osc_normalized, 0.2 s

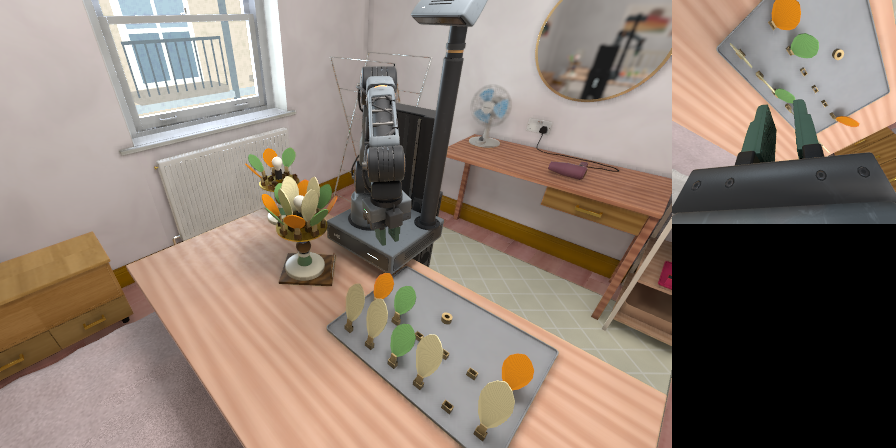R 329 277 1127, -13 0 -99, -89 44 12, 22. Base. Camera 859 657 1573, -58 -61 -54, -72 70 -1

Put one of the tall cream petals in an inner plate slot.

[0.061, 0.261, -0.100, -0.016, -0.104, 0.182, 0.53, 0.000, 0.000, 0.000]
